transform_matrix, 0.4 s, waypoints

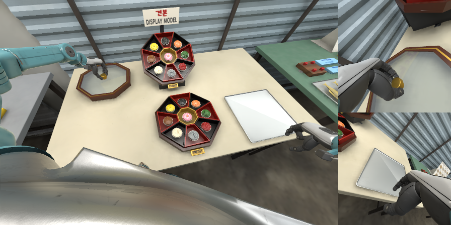R 408 -389 85, 1 0 -100, 100 5 1, 29, tips 15 16 125, 15 77 126, 7 44 74. L 559 562 52, 0 0 -100, -100 0 0, 25, tips 15 -26 124, 22 -67 126, 3 -65 125. Base. Head 17 57. Camera 126 20 528, 52 15 -84, 28 -96 0
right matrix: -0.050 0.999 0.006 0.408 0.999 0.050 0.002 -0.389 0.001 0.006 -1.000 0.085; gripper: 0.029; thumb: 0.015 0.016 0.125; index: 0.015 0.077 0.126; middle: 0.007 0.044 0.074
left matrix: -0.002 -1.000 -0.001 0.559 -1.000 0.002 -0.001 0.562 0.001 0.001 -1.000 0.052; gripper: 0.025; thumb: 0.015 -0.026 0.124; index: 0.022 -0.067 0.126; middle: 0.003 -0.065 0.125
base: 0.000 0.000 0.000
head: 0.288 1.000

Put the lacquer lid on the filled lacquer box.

right matrix: -0.050 0.999 0.006 0.408 0.999 0.050 0.002 -0.389 0.002 0.006 -1.000 0.085; gripper: 0.028; middle: 0.007 0.044 0.073
left matrix: -0.002 -1.000 0.001 0.551 -1.000 0.002 -0.001 0.552 0.001 -0.001 -1.000 0.108; gripper: 0.010; thumb: 0.018 -0.051 0.116; index: 0.021 -0.050 0.120; middle: 0.004 -0.058 0.122
